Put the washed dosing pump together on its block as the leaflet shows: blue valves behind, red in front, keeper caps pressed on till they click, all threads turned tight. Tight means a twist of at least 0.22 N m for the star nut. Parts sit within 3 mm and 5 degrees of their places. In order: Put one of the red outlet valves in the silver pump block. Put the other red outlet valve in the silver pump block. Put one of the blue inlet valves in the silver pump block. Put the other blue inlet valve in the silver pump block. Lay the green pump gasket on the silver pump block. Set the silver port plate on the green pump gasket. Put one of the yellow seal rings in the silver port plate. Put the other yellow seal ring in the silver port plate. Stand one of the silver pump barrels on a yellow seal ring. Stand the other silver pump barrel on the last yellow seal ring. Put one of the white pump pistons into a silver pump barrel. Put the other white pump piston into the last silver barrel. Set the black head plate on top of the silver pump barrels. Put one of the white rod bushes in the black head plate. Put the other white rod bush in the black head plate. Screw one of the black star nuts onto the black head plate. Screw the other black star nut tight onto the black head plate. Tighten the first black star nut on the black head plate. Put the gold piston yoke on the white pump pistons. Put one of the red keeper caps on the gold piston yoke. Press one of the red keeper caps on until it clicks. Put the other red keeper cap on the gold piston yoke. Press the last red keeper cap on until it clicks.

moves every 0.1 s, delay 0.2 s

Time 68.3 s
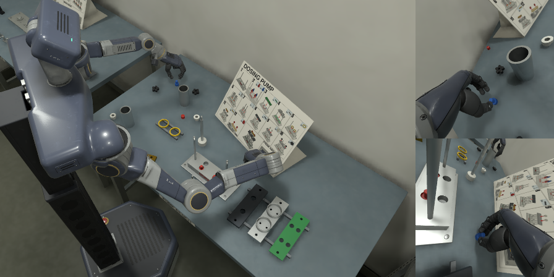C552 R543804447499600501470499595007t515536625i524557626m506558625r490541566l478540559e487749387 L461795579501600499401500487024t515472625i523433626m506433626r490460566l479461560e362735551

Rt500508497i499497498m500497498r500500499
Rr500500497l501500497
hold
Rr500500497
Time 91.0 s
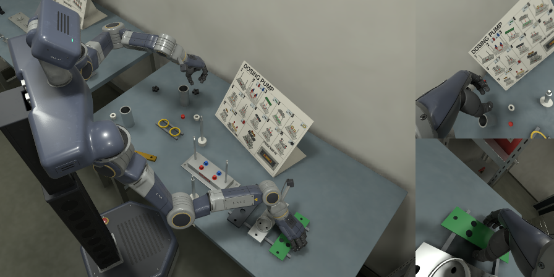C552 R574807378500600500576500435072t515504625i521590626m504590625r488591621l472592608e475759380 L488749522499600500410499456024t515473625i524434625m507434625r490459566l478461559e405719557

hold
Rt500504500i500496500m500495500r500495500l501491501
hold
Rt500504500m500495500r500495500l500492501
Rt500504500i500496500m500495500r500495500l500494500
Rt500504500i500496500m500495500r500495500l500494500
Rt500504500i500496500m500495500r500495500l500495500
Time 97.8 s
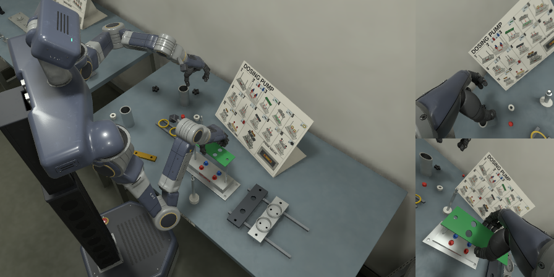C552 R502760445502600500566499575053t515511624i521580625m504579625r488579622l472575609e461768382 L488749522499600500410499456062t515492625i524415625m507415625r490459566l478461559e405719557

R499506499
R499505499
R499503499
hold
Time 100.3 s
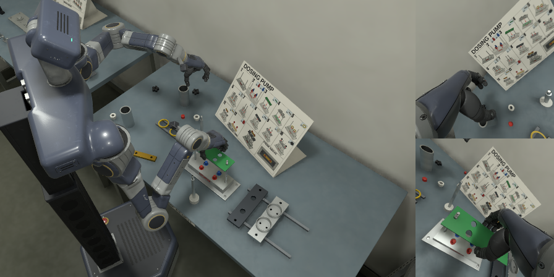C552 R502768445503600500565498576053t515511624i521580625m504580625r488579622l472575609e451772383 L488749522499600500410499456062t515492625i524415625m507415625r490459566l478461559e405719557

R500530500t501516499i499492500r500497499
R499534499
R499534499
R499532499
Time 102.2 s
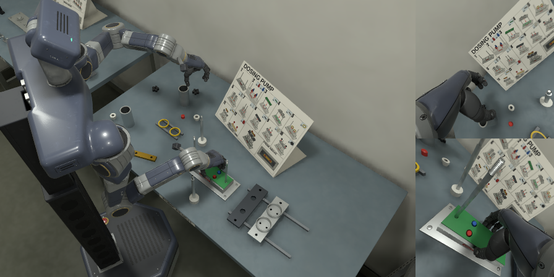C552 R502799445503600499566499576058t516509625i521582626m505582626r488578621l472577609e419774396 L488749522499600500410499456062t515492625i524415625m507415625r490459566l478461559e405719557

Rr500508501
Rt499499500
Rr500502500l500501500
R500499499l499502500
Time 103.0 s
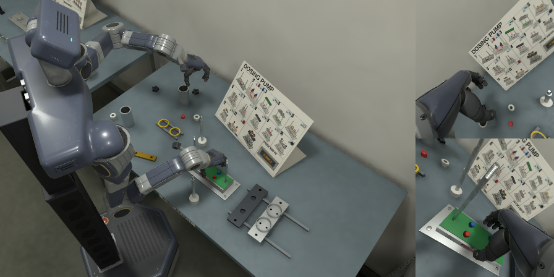C552 R502796445503600499566499576069t515505625i521588626m505589626r488588622l472590609e420774396 L488749522499600500410499456062t515492625i524415625m507415625r490459566l478461559e405719557

R506462493e545499476
R508471491500501500500
R508482490500504500500
R507489492501507500500
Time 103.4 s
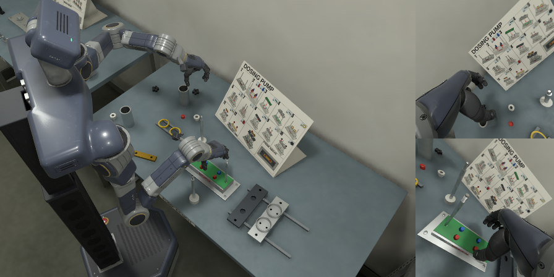C552 R504781443504600498566499575069t515505625i521588626m505589626r488588622l472589609e434775388 L488749522499600500410499456062t515492625i524415625m507415625r490459566l478461559e405719557

R509493490501512501500
R513493487500516500500
R516496483500518500500
R518499480500519500500
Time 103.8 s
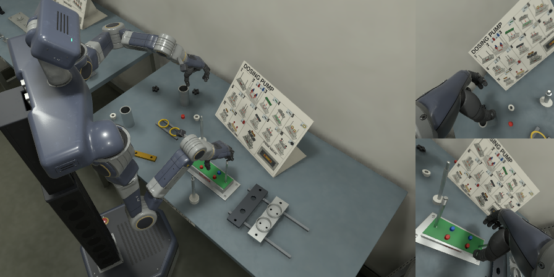C552 R508776439503600499576499565069t515505625i521588626m505589626r488588622l472589609e441774385 L488749522499600500410499456062t515492625i524415625m507415625r490459566l478461559e405719557

R520501479501519500500
R522503479501518500500
R522504478500518500500
R522503477500519500500
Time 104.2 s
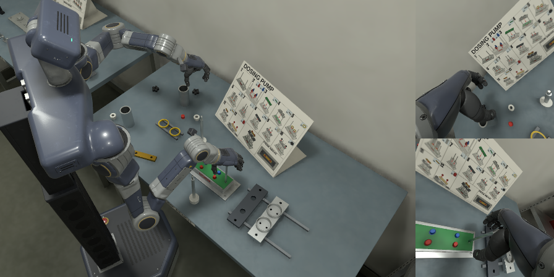C552 R517776431502600499591498542069t515505625i521588626m505589626r488588622l472589609e443773384 L488749522499600500410499456062t515492625i524415625m507415625r490459566l478461559e405719557

R522503477500519500500
R522504478500518500500e513496493
R522504478500518500500
R522503477500519500500
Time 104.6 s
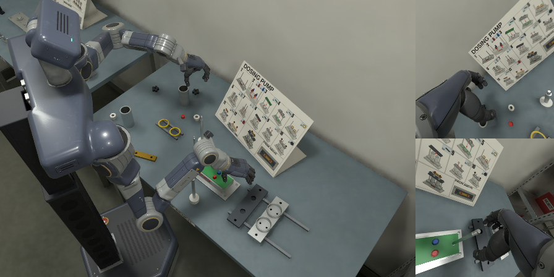C552 R527778421501600499599499515069t515505625i521588626m505589626r488588622l472589609e447773383 L488749522499600500410499456062t515492625i524415625m507415625r490459566l478461559e405719557

R521503478500519500500
R521504478501519499500
R522504478501518499500
R522504478500518500500
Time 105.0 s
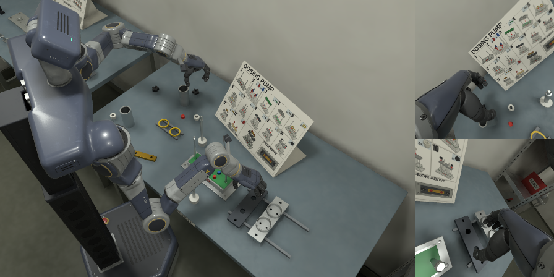C552 R537780412500600499599500486069t515505625i521588626m505589626r488588622l472589609e453770381 L488749521499600500410499456062t515492625i524415625m507415625r490459566l478461559e405719557

R522504478500519500500
R522506478500519500500
R520508479500518500500
R516510483500517500500e515492498
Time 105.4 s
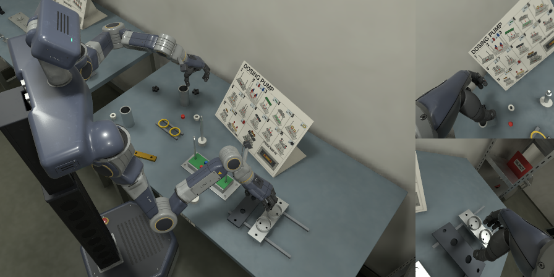C552 R547782402500600500591500459069t515505625i521588626m505589626r488588622l472589609e460768380 L488749521499600500410499456062t515492625i524415625m507415625r490459566l478461559e405719557

R512509487500515499500
R508509491500512499500
R507514492500506500500
R506519492500502500500
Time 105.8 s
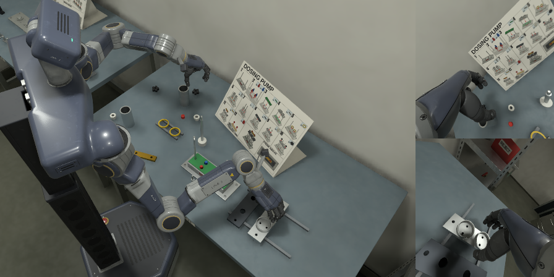C552 R554786395500600500579500438069t515505625i521588626m505589626r488588622l472589609e466765380 L489749521499600500410499456062t515492625i524415625m507415625r490459566l478461559e405719557

R504520494
R502517497
R500509499
hold
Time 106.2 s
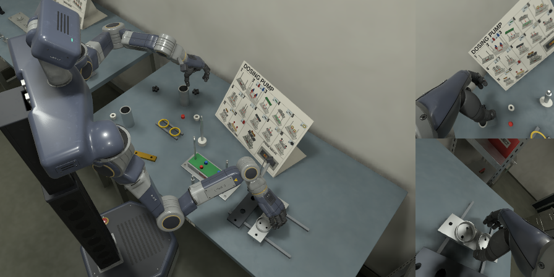C552 R556794393500600500576500435069t515505625i521588626m505589626r488588622l472589609e466765380 L488749521499600500410499456062t515492625i524415625m507415625r490459566l478461559e405719557

hold
hold
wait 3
R498506501
R497514502
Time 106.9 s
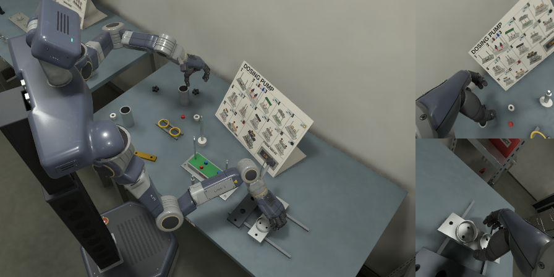C552 R556796393500600500576500435069t515505625i521588626m505589626r488588622l472589609e465765380 L488749521499600500410499456062t515492625i524415625m507415625r490459566l478461559e405719557

R497520502
R498522501
R499520500500500500500
R499515499
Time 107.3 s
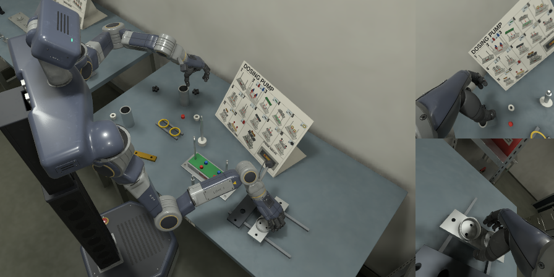C552 R556801393500600500576500435069t515505625i521588626m505589626r488588622l472589609e463766381 L488749521499600500410499456062t515492625i524415625m507415625r490459566l478461559e405719557

R499508499
R499502500
hold
hold
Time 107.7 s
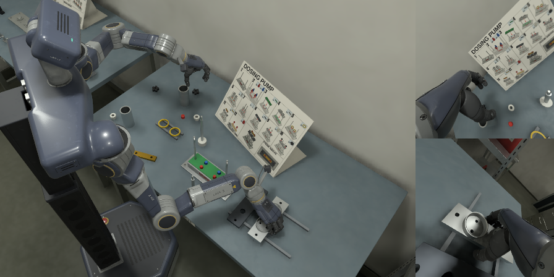C552 R556808393500600500576500435069t515505625i521588626m505589626r488588622l472589609e462767382 L489749521499600500410499456062t515492625i524415625m507415625r490459566l478461559e405719557

hold
Rl500502499
R499499500
hold
R499499501l500503499
Rl500504499
hold
Rt500503500i500497500m499496500r500496500l500497500
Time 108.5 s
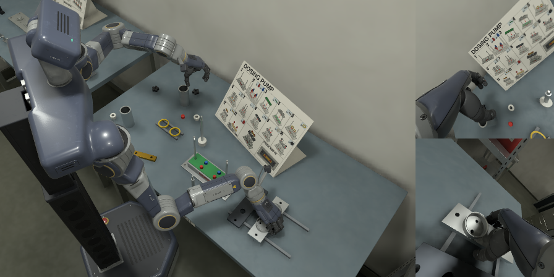C552 R556808393500600500576500435069t515505625i521588626m505589626r488588622l473590609e462767382 L489749521499600500410499456062t515492625i524415625m507415625r490459566l478461559e405719557

Rt500504500m499495500r500495500l500494501
R499499499i500497500m500495500r500495500l500493501
Rt500504500i500496500m500495500r500495500l500494500
Rm500494500r500495500l500495500
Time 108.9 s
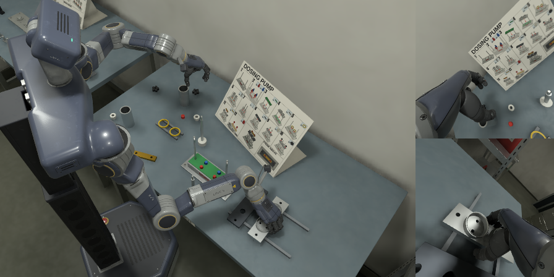C552 R556808394500600500576500435064t515507625i521586626m504586626r488585622l473588609e462767382 L488749522499600500410499456062t515492625i524415625m507415625r490459566l478461559e405719557

Rt500504500i500496500m500499500r500501500l500496500
Rt500504500i500496500l499500500
Rt500499500i500501500m500501499l500501500
Rt501514498i500493499m500493498r500498500l500499500
Rt502529494i500484498m500489498r500496500
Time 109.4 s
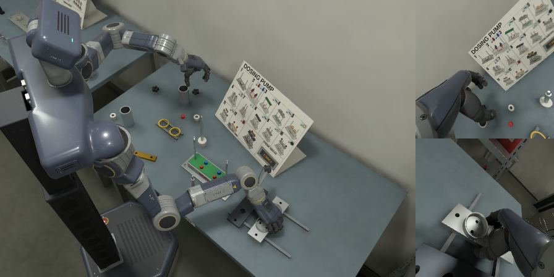C552 R556808393500600500576500436056t515512625i521582626m504583626r488584622l472582609e462767382 L489749521499600500410499456062t515492625i524415625m507415625r490459566l478461559e405719557

Rt503540488i500477496m500486497r500494500l500497500
Rl500496501
Rt503540488i499476496m501484497r500494499
hold
Rl500498500
R499497500t503541487i500477495
R499491500
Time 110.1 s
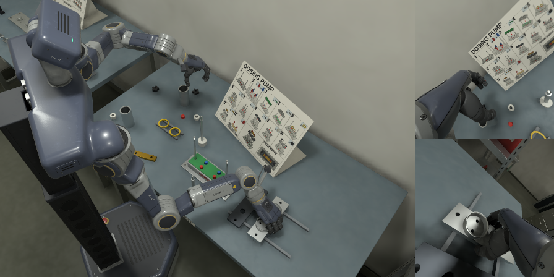C552 R556808393499600500577500436051t515515624i521580626m504581625r488582621l473581609e462767382 L489749521499600500410499456062t515492625i524415625m507415625r490459566l478461559e405719557

R499484500
R499471501500497499500
R499459501500494498500e508494493
R496445504500490499500
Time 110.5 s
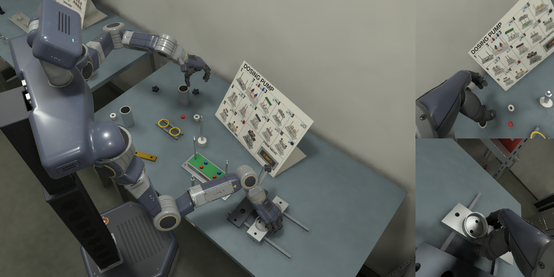C552 R556806393498600500577501436051t516514625i521580626m504580626r488581621l473581609e462767382 L489749521499600500410499456062t515492625i524415625m507415625r490459566l478461559e405719557

R492442509500486500500
R488445519500483499500
R483453527500482499500t501542487m500487497l500498500
R478460536500482500500
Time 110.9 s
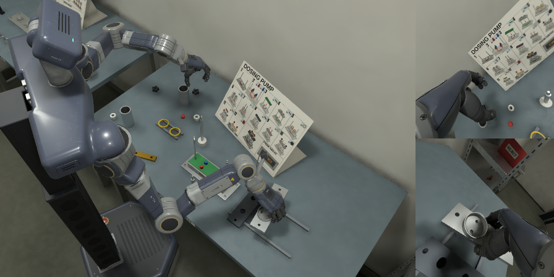C552 R554786396499600500587501450051t517514625i521580625m504580626r488581621l473580609e464765379 L489749521499600500410499456062t515492625i524415625m507415625r490459566l478461559e405718557

R475465540500483500500e508497502
R474469542500484500500e509497503
R473470542500485500500e512495505
R473471543500485500500e515494507
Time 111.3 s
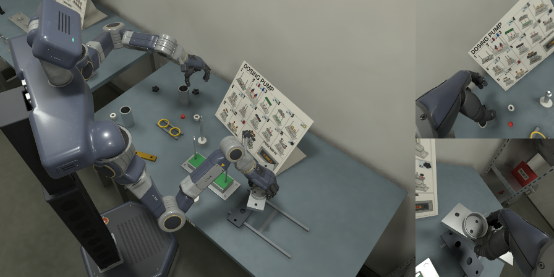C552 R545772412500600500597500474051t516514625i521580625m504580626r487581621l473580609e466764380 L489749521499600500410499456062t515492625i524415625m507415625r490459566l478461559e405719557

R473471542500484500500e517493509
R474472541501485500500e519490511
R475473539501486500500e519489512
R479476533500488500500e518490512
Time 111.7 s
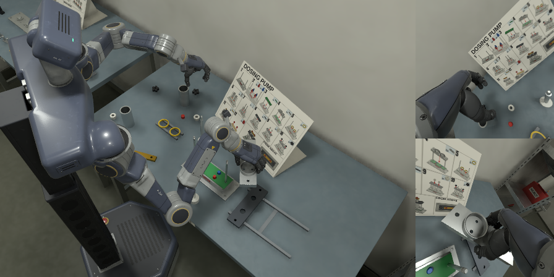C552 R534761430500600499600500497051t516514625i521580625m504580626r487581621l473580609e471762383 L489749521499600500410499456062t515492625i524415625m507415625r490459566l478461559e405719557

R483480526500490500500t500542487i499478496r501495500l501498500e516490511
R487485518500493501500e512493508
R491488512500495501500e508496506
R495491505e505498502
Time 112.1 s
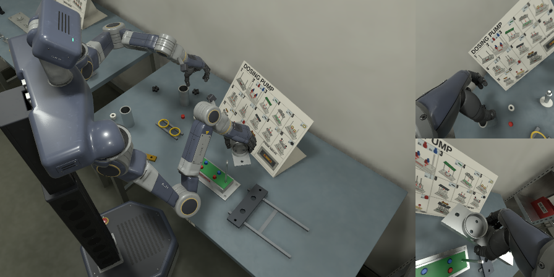C552 R526754444500600500599500514051t516514625i521580625m504580626r488581621l473580609e478758388 L489749522499600500410499456062t515492625i524415625m507415625r490459566l478461559e405719557

Re503499500
hold
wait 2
B496494506
Rt499542486l500498500 B490484516
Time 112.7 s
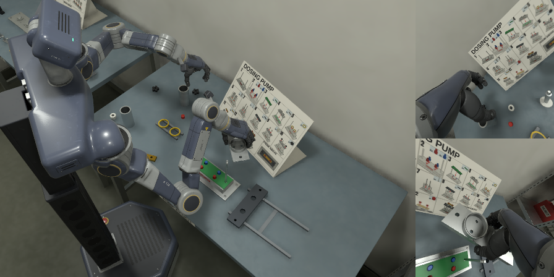C552 R525753446499600499598501517051t516514625i521580626m504580626r488580622l473580609e480757390 L489749521499600500410499456062t515492625i524415625m507415625r490459566l478461559e405719557

R498495497501500499500 B484472527
B479462536
B474454544
B471448549
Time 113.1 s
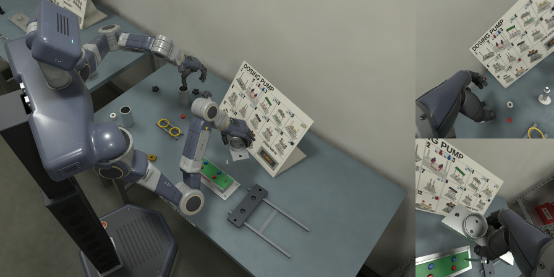C552 R524753446500600499598500522051t516514625i521580626m504580626r488581622l473580609e481757387 L484750520499600499412499452062t515492625i524415625m507415625r490459566l478461559e399718550

R499495499 B470446552
B470446552
B472449550
B475454544
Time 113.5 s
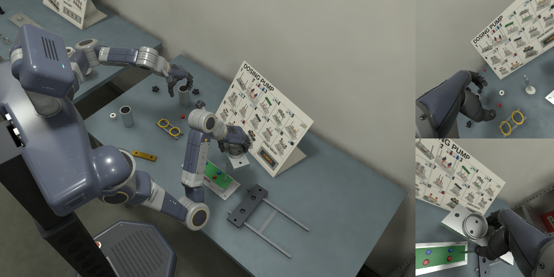C552 R520752438500600500594500535051t515514625i521580626m504580626r488581622l473580609e486757375 L470749506499600500420500440062t515492625i524415625m507415625r490459566l478461559e382718526

B479463536
B483472527
B490483517
hold
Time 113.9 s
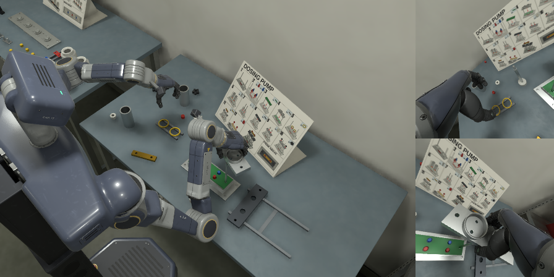C552 R518753433500600500588500548051t515514625i521580626m504580626r488581622l473580609e493757366 L460749493499600500429499430062t515492625i524415625m507415625r490459566l478461559e369719501

hold
hold
hold
hold
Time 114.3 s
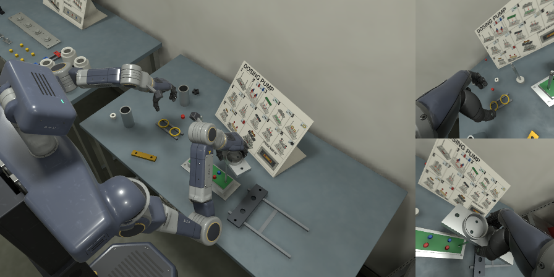C552 R518753432500600500586500550051t515514625i521580626m504580626r488581622l473580609e494757365 L458749491499600500431499428062t515492625i524415625m507415625r490459566l478461559e366719495

hold
hold
hold
hold
